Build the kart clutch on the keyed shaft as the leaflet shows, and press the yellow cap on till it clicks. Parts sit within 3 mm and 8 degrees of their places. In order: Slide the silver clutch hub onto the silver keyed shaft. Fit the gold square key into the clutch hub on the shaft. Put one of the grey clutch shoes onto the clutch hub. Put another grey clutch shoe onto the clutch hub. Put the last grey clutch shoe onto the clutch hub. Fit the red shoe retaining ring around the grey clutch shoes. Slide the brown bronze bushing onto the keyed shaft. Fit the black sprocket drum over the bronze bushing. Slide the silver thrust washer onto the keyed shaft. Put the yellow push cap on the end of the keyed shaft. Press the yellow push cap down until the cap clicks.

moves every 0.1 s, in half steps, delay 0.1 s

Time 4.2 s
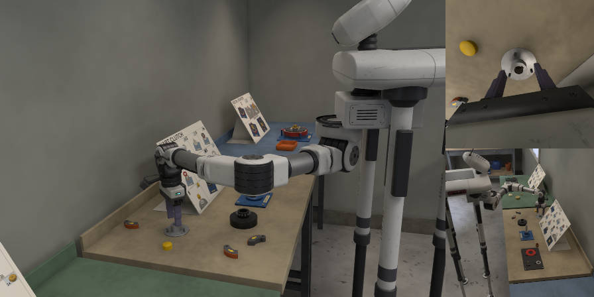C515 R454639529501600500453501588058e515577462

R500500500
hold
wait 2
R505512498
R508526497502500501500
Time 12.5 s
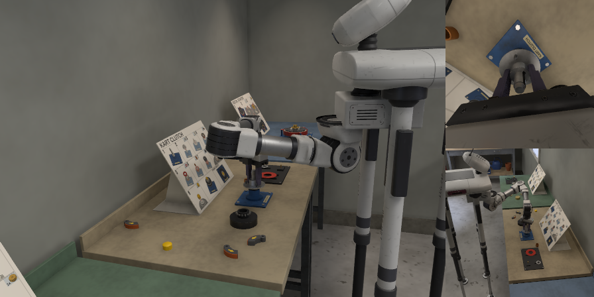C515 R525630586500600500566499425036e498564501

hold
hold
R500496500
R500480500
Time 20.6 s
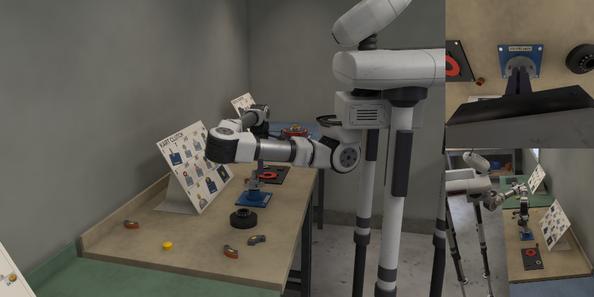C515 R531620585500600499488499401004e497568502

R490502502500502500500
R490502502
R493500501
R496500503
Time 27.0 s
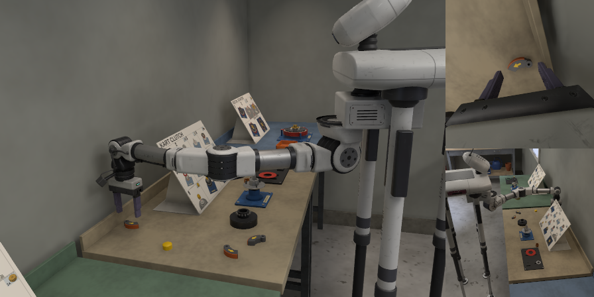C515 R415636538500600500413500550073e496580500

R502548501
R502540501
R502526501
R500512500502500501500
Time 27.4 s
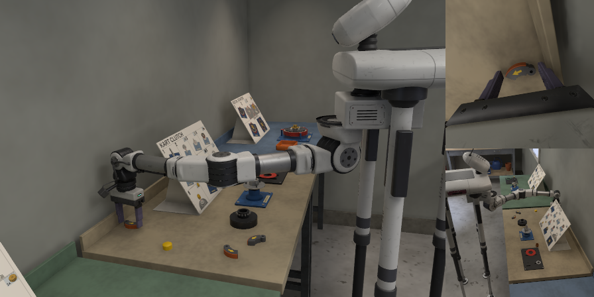C515 R415645539500600499413500550073e496585499

hold
hold
R500500500500500500479
hold
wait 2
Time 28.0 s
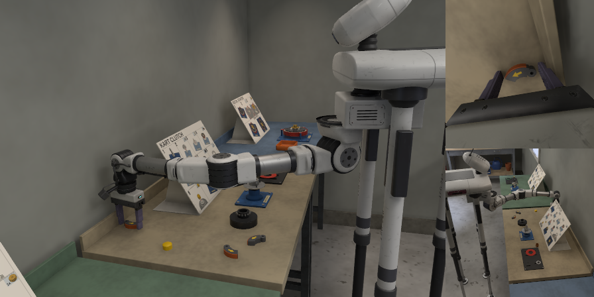C515 R415646539500600500413499550073e496586499

hold
hold
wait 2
R505484498
R512466495500496500500
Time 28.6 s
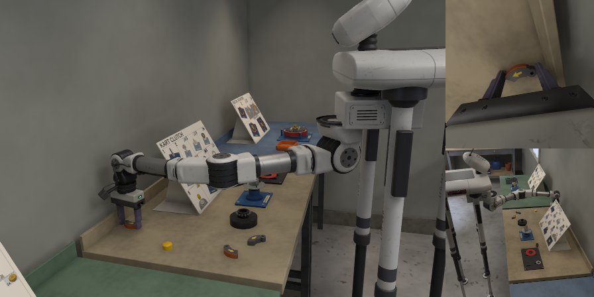C515 R415646539500600500413500550063e496586499

R530450488500492500500
R554446484501486498500
R579450474501480498500
R595458469501474498500
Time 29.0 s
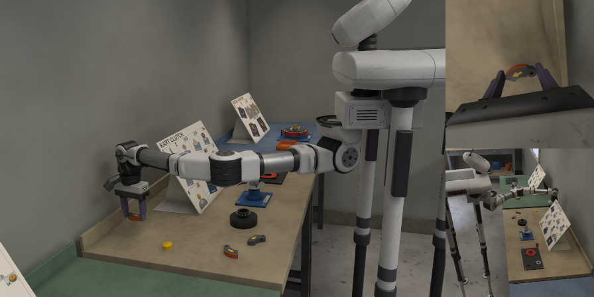C515 R422637536499600500411499545063e499581490

R606464469501472498500e551490405
R612470475501470498500e554498413
R615470492499466497500
R616470508499464497500
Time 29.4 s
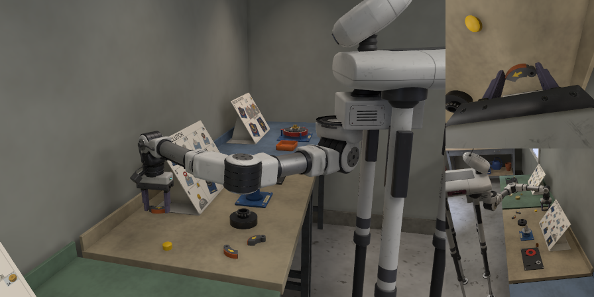C515 R444629530499600500403499526063e510579469

R613470524501464498500
R609470537501464498500
R605468549502464496500
R603468557502462496500
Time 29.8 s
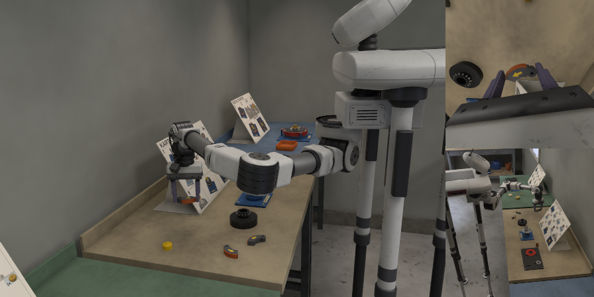C515 R468622535499600500400499499063e517575460

R599470562501462498500
R596470567499464497500
R595470571501464498500
R593470574501464498500
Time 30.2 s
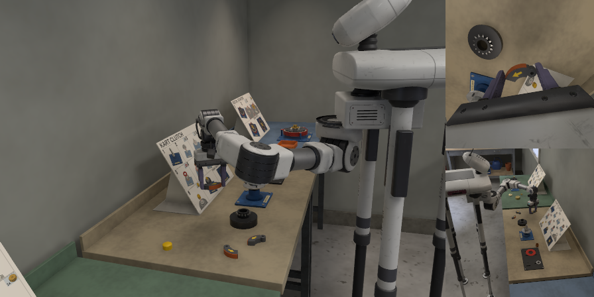C515 R489616548499600500404499471063e516568462

R591470573501466498500
R590470575501466498500
R592472576501464498500e471452573
R590478575501464498500
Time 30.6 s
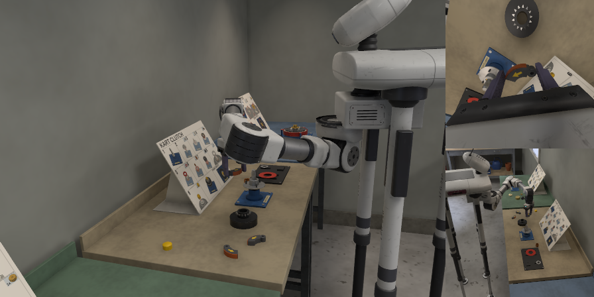C515 R509609563499600500415499447063e511558474

R582490569501468498500e470474583
R573504560501472498500e466500579
R554526544501480498500e474508563
R535548528500486500500e483508545
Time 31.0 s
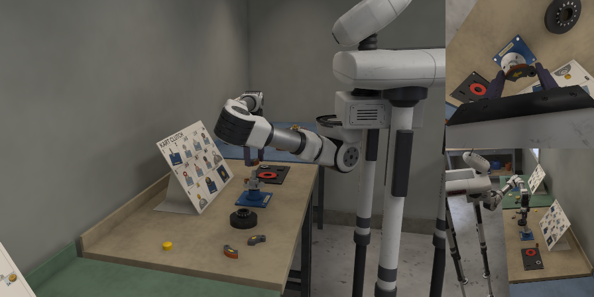C515 R527607578499600500430499428063e504552491

R519560516
R506560505
R500548500
R500530500
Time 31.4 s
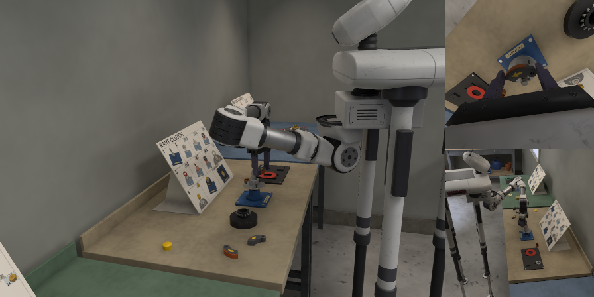C515 R531619582499600499435499424063e501555498

R500512500
hold
hold
hold
R500500500
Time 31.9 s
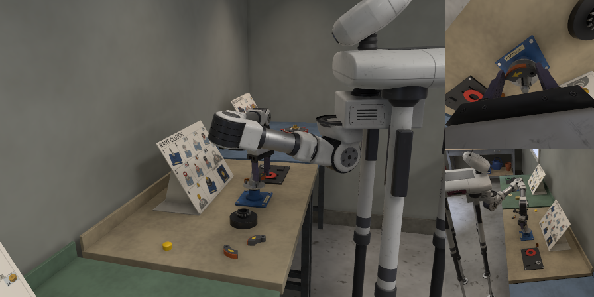C515 R531623582499600499435499424063e500556498

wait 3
R498508499
R497516501
R499518502
R500518500
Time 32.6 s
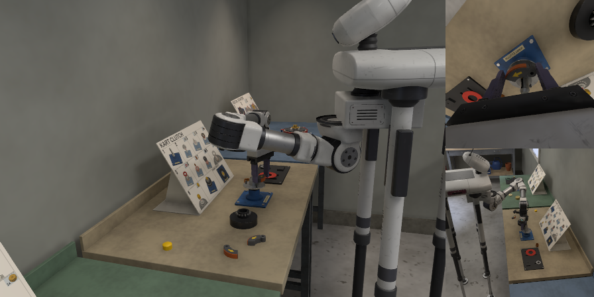C515 R531626582499600500435499424063e500557498

R500516500500496500500
R498516499500492500500
R499514502500492500500
R499510502500494500500
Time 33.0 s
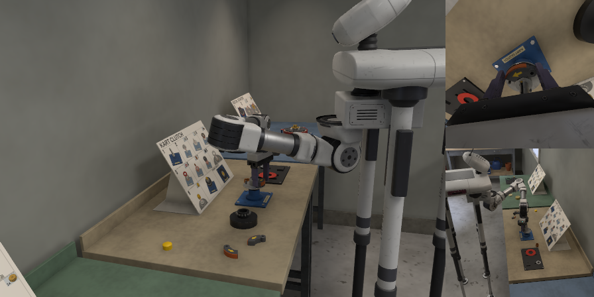C515 R531629582499600500438499422063e500558499

R500504500500496500500
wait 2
R498502499500500500510
R498502499500500500506
hold
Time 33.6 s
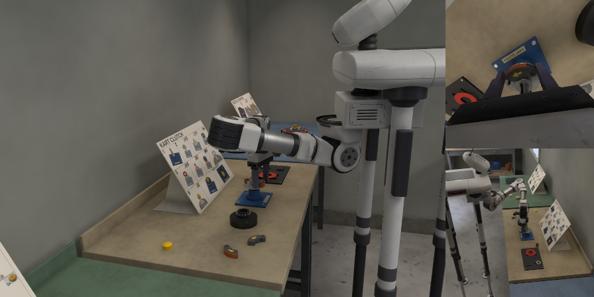C515 R531630582499600500439499420063e499559499

R500500500
R500498500
R500486500
R500472500
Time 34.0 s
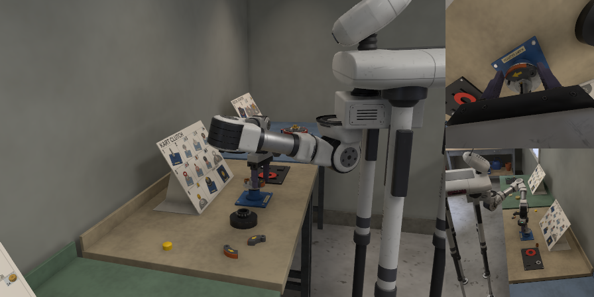C515 R531630582499600500439499420069e499559499

R500450500
R500432500
R500434500
R500446500
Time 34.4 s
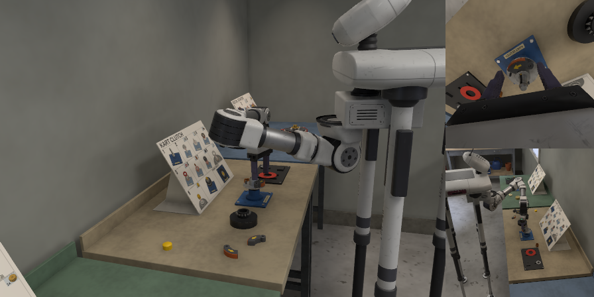C515 R531620582499600500440499420069e501554498

R500462500
R500476500
R500490500
hold
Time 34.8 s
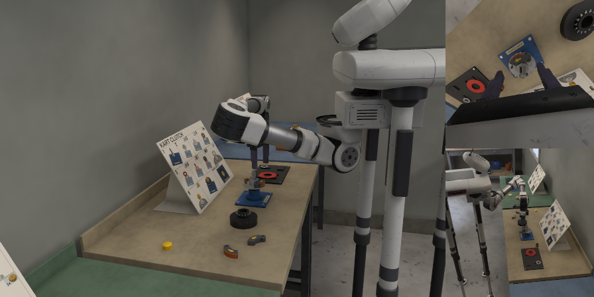C515 R531611582499600500440499420069e503550497

hold
B499500500
B490497500
B477491500
B467487500
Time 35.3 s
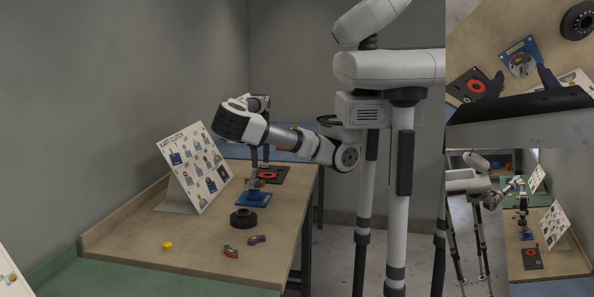C515 R532611582500600500439499420069e504550497

B467487500
B477492500
hold
hold
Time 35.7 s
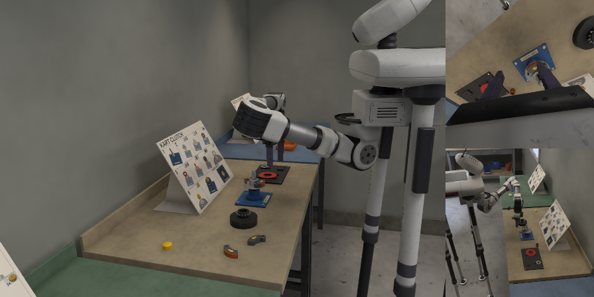C515 R546610585499600499439499420069e518550500

hold
hold
hold
hold
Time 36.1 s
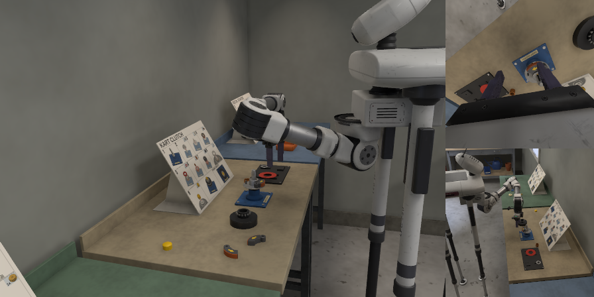C515 R545610585499600500439499420069e518550500

hold
R494506484500502500500
R489512463500506500500
R479520434500510500500
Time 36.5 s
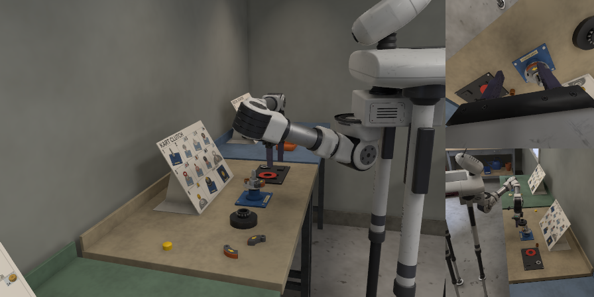C515 R545611584499600499439499421069e518551498

R468528411500514500511
R464532396500518500500
R464534391500518500500
R464534391500518500500
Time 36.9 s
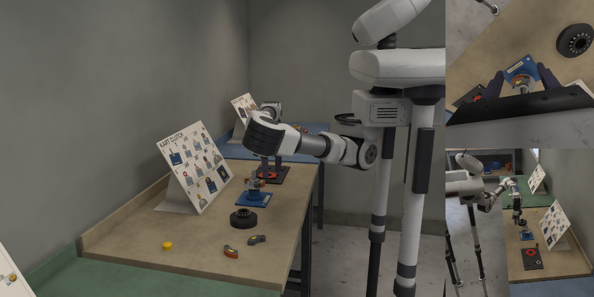C515 R539617566500600500431500428069e525559477

R461534392500518500500
R461534392499518502500
R462534390499518502500e600552418
R462534390497518501500e599554428
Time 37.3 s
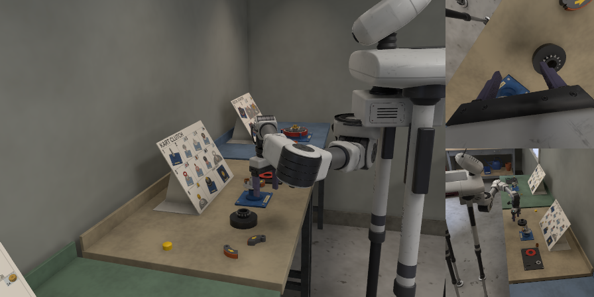C515 R531624542500600501422500437080e543571452

R463536393498518499500e597546443
R464538396500516500500
R465540403499516502500
R471538419499514502500
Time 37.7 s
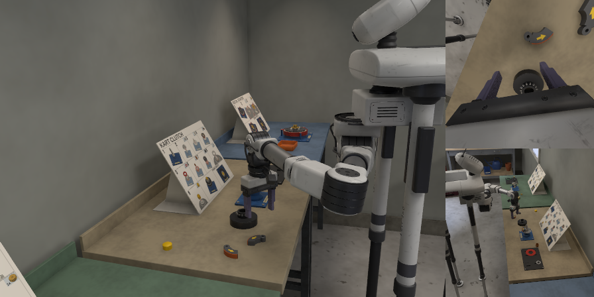C515 R522633516500600501414501449080e570583437

R478538440498510499500
R487532463498506499500
R494524481
hold
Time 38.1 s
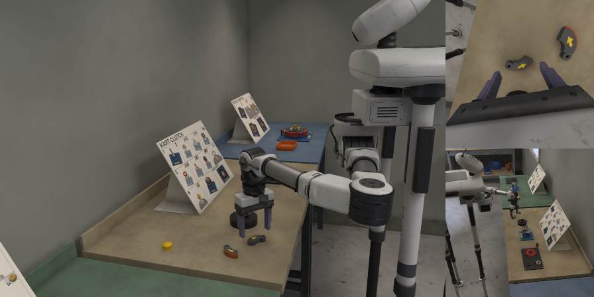C515 R519640505501600500411501455080e576586435

hold
R499500502
hold
hold
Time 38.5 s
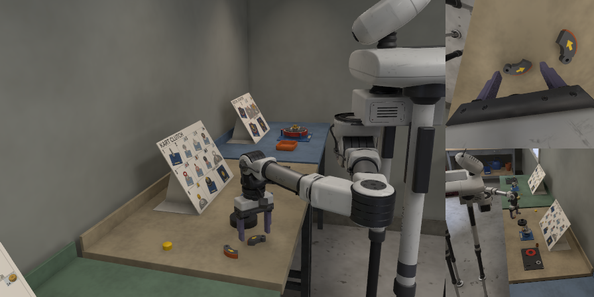C515 R518642504501600500411500455080e577587435

hold
R503510504499502502500
R504520506
R502522505502502501500
R501518503
